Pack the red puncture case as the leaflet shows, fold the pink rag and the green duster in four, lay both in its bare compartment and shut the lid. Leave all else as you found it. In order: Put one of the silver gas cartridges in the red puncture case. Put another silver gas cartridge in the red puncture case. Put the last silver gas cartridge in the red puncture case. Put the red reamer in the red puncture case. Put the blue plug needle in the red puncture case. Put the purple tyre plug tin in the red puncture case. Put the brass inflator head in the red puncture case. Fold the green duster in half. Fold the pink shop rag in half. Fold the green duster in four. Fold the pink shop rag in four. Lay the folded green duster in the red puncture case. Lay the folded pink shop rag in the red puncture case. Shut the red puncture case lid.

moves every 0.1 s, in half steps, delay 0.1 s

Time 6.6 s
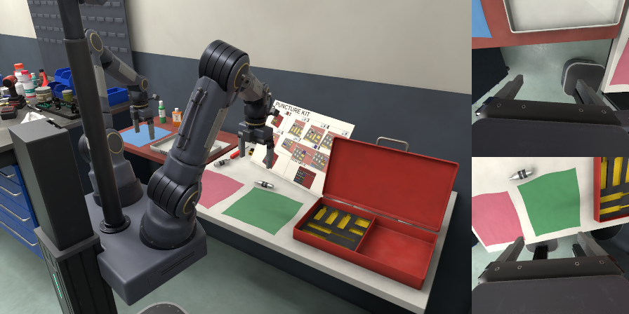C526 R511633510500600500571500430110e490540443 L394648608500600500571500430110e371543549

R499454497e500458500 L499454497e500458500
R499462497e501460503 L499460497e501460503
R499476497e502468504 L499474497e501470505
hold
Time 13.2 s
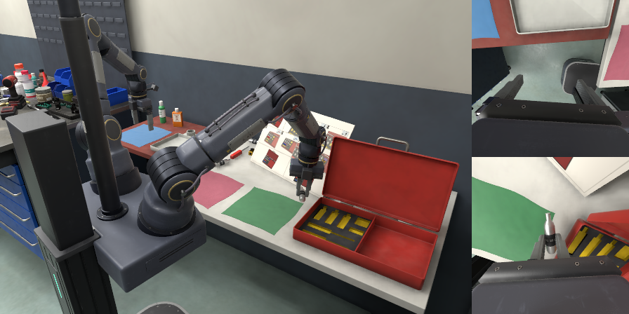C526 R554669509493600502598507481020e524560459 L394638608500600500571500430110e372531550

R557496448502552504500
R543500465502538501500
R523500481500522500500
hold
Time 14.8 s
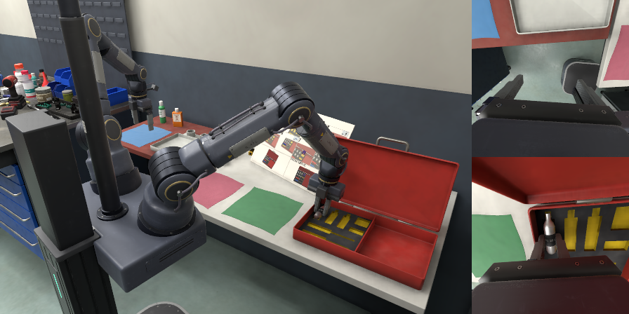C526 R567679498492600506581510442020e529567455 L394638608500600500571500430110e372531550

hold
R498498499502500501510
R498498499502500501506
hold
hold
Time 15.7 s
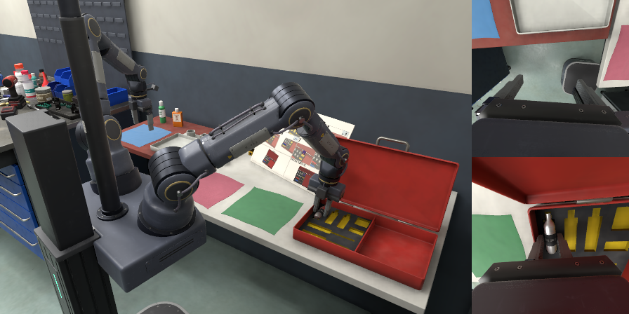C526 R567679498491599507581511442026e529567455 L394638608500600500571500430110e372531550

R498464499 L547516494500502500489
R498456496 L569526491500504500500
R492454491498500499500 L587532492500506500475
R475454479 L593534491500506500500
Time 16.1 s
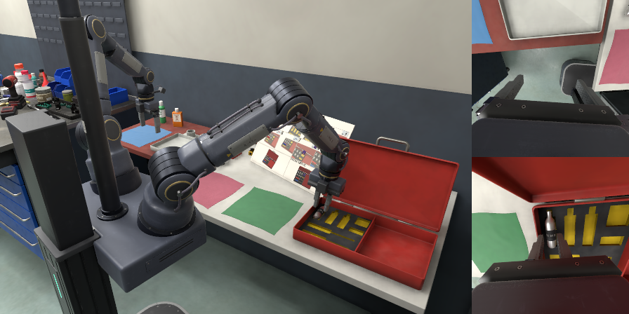C526 R566672498492599507581511442026e527563453 L404642607500600500570500429102e375533554

R457454466498500496500 L595532492501506498484
R448456459 L593532491501504498500
R442456456498498496500 L595534490501504498487
R443460454498500496500 L593534491501504498500
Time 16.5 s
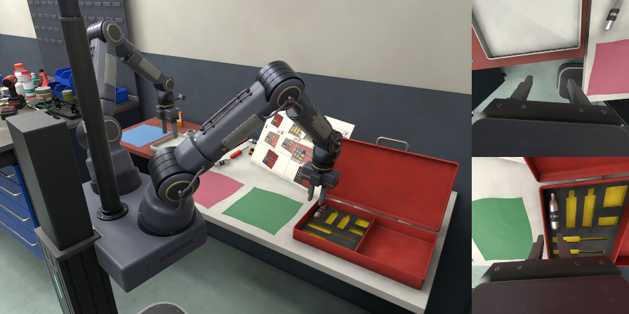C526 R559663491494600505581508442026e520551448 L425650605500600500567500426072e387538562

R442460453498500496500 L594534489500506500491
R442462453497500498500 L593534491500506500500
R441462455497500498500 L593536491501506498495
R441462455497500498500 L590536491501504498500
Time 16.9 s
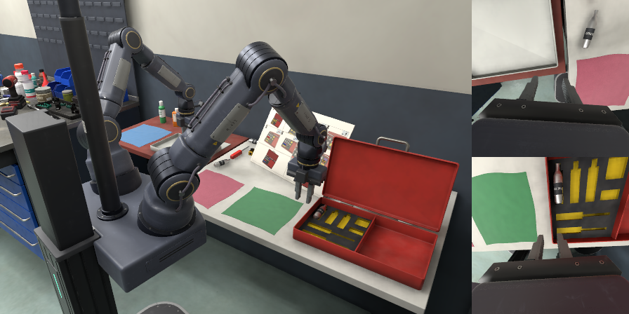C526 R546654481497600503581504442026e508540440 L446658603500600500564500423050e402545567

R440462452497500498500 L593538491501504498500
R441464455 L593540491500506500500
R444464457498500499500 L587542492
R455472465498500499500 L563540494501502498500
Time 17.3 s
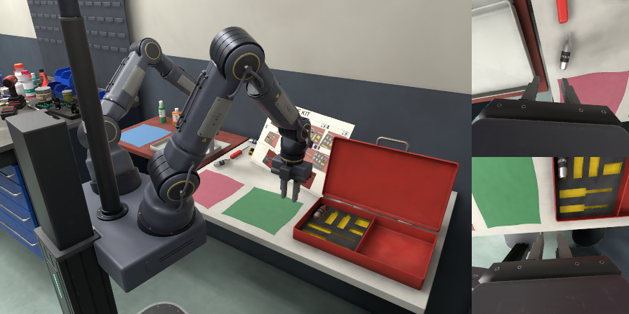C526 R532645470499600501581502442026e491530429 L469668601499600499561500420045e421558571

R466480474498500499500 L542536494501502498497
R482488487498500499500 L520520497501502498500
hold
hold
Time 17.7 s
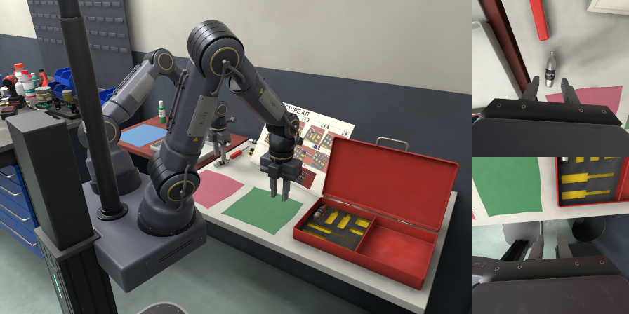C526 R526642466500600500581500442026e486528426 L477674600500600500560500420045e426563571

R498500499
hold
L498500499
hold
hold
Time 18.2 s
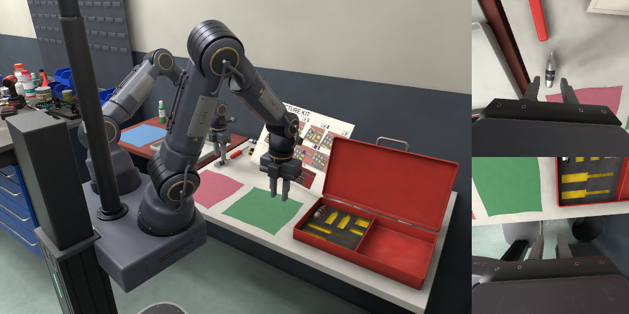C526 R526642466500600500581500442026e486528426 L477674600500600500560500420042e426563571

hold
hold
hold
R497498501 L496496500
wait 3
L502516501
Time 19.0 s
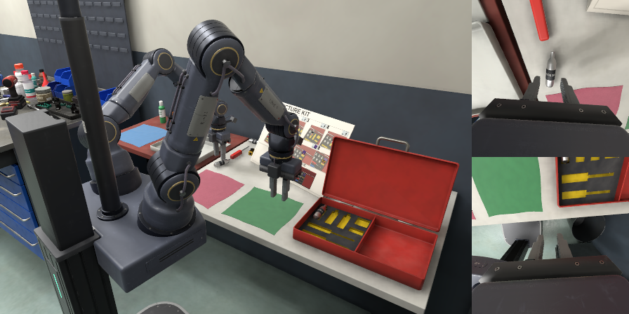C526 R526642466500600500581500442026e486528426 L477674600500600500560500420042e426563571

L503532502
L502538501
L500534500
L498520499
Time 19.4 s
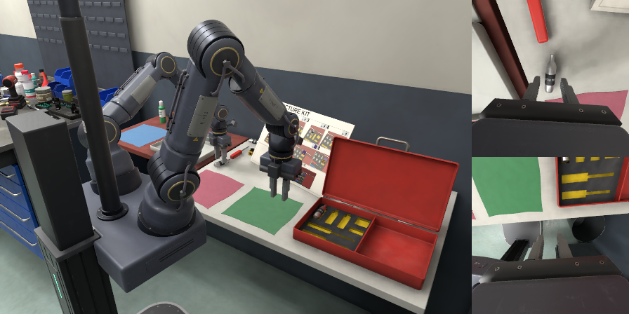C526 R526642466500600500581500442026e486528426 L477680601500600500560500420042e429568573

hold
hold
L498498499500502500460
L498500499
L498500499500500500500
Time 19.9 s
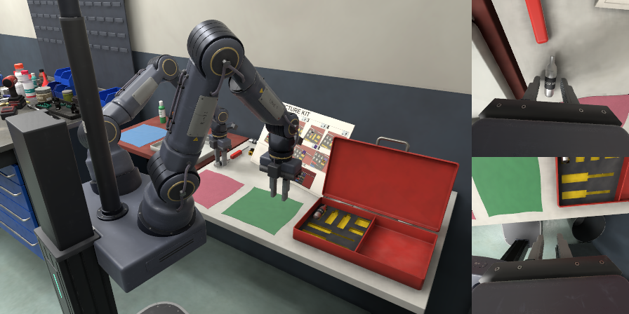C526 R526642466500600500581500442026e486528426 L477682601500600500559500419042e429568573

hold
hold
hold
hold
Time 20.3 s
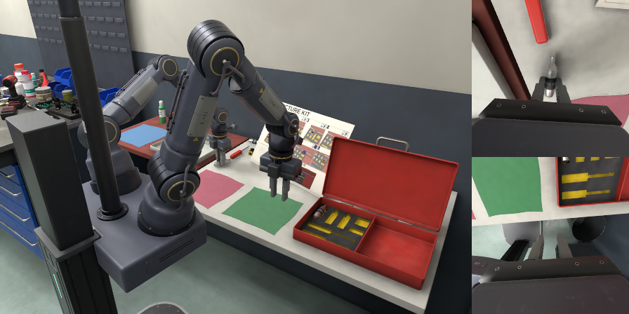C526 R526642466500600500581500442026e486528426 L477682601500600500559500419021e429568573

hold
L498480496
L497464489500498500500
L497464461500494500500
L493474432500490500500
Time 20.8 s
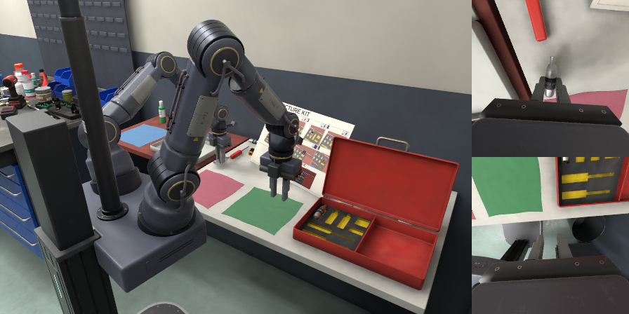C526 R526642466500600500581500442026e486528426 L477678599500600500560500420021e428565572

L491480410500488500500
L489482397500486500500
L489484397500486500500
L490484396500486500500
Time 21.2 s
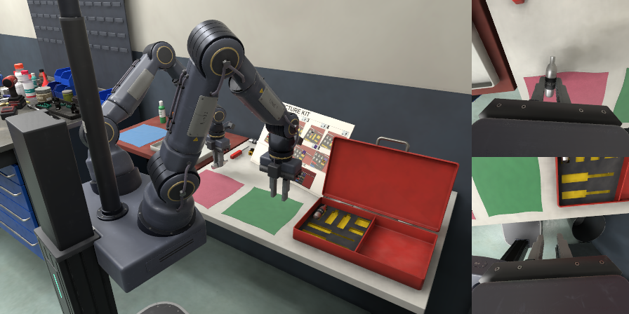C526 R526642466500600500581500442026e486528426 L476674579500600500568500426021e429555562

L490484393499486502500
L488484396499486502500
L489484397500486500500
L489486397500486500500
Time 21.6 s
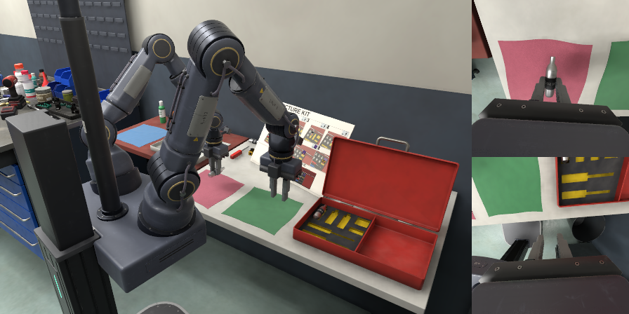C526 R526642466500600500581500442026e486528426 L473670553500600501576500435021e432545545

L489486395500486500500
L489486397498486499500
L490486393498486499500
L488486399500486500500
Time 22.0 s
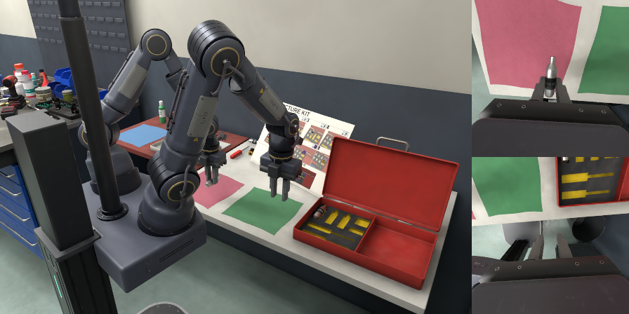C526 R526642466500600500581500442026e486528426 L472668533500600500582500443021e433541533

L489488413500488500500
L493490436498492499500
L494494467497496501500
hold
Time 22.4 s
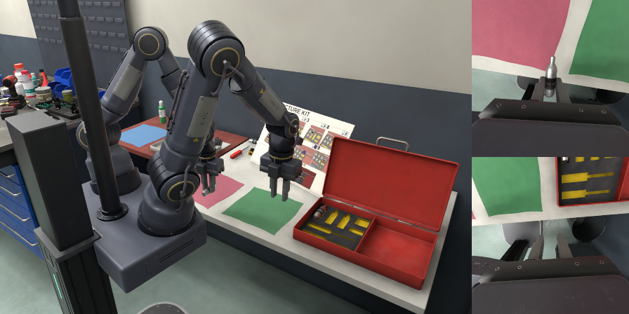C526 R526642466500600500581500442026e486528426 L470665516500600500586500449021e433538520

L499500502500500500500
hold
L498498499
B506499496
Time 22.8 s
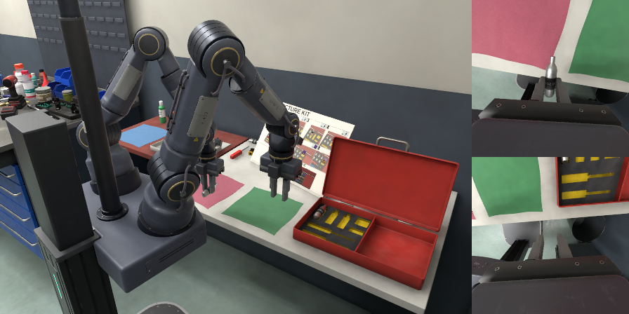C526 R526642466500600500581500442026e486528426 L470666516500600500586500450021e434538519

B517497488
B528494479
B539492472
B547490466
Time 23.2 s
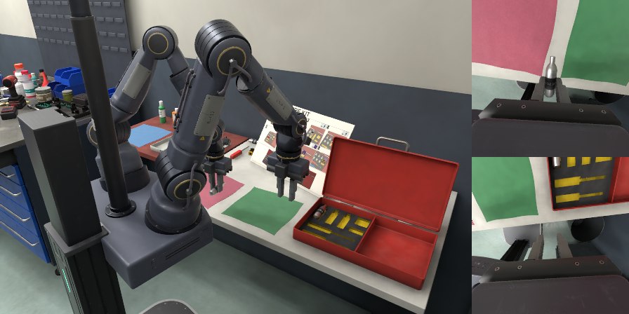C526 R533641466500600500579500438026e491528427 L480665518500600500584500446021e441538522

B554488461
B560486456
B563485454
B563485453
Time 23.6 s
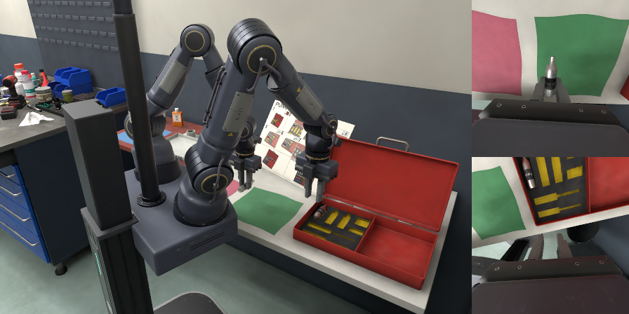C526 R554642463500600500570500429026e506528431 L507665522500600500577500436021e467538530

B561486455
B558487458
B551489463
B542491469
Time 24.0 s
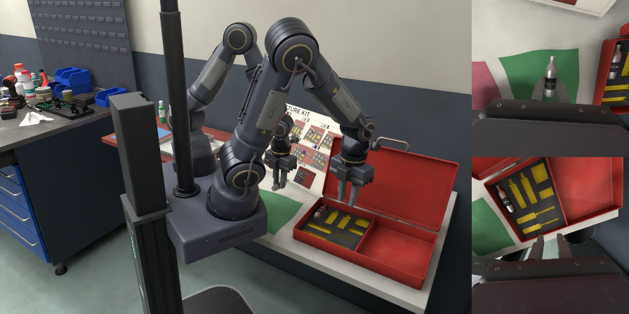C526 R576642458500600500560500420026e524528432 L537665522500600500567500426021e500538536

B533493476
B522495484
B511498492
hold
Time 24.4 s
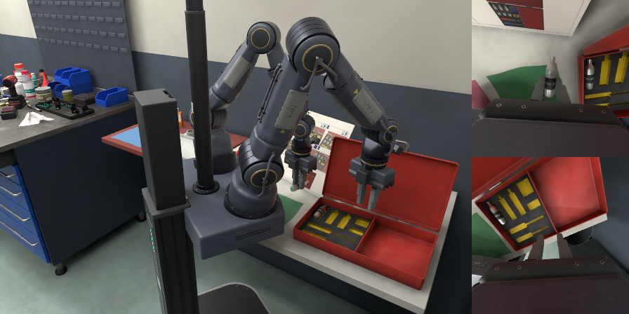C526 R586642454500600500555500416026e533528431 L552665520500600500562500422021e518537537

hold
hold
hold
hold
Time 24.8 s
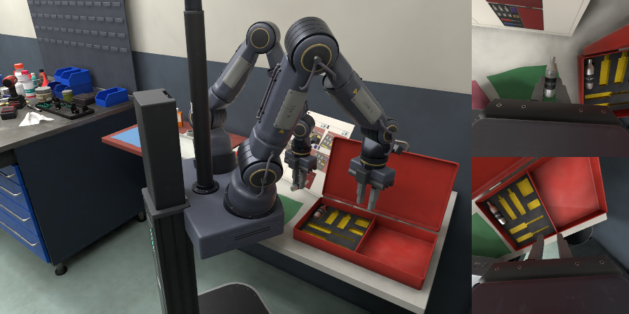C526 R586642454500600500555500416026e534528431 L551665520500600500562500422021e519538537

hold
hold
R489498487 L508496474500494500500
R480498470 L523496448500486500500
R470500451 L537498427500480500500
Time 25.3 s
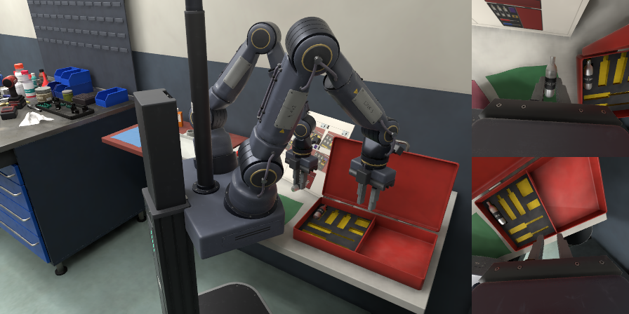C526 R585642453500600500555500416026e533528431 L553665518500600500564500423021e519538536

R464500438 L554500418498478499500
R461498434 L568504421498478499500
R462498437 L577508433501478498500
R469500450 L568514449501480498500
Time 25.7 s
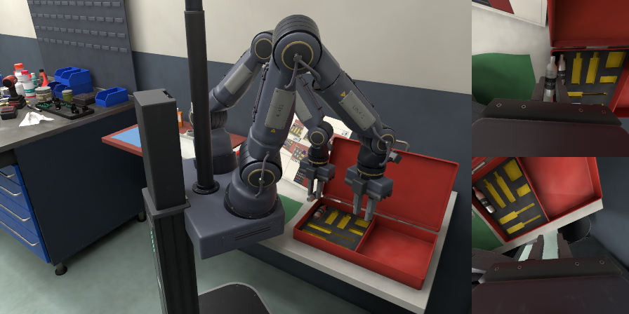C526 R579642440500600500555500416026e525527430 L564666501499600500575500434021e523544524

R479500465 L550514464498486499500
R487498483 L525508484498494499500
hold
hold
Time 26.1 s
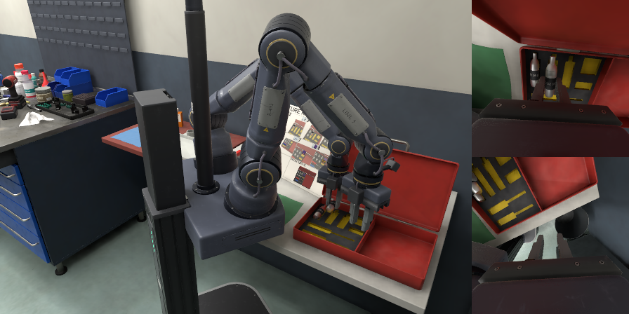C526 R574642432500600500555500416026e520526430 L576669493500600500582500442021e528553517

hold
L498512496
L497528494500502500500
L497538494
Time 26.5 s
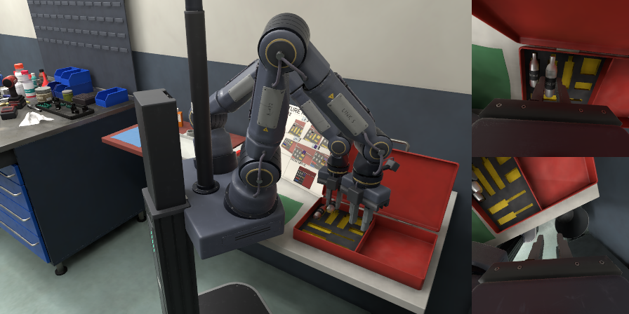C526 R574642432500600500555500416026e520526430 L576669493500600500582500442021e528553517

L498534496
L497528501
L497520501
L497510501
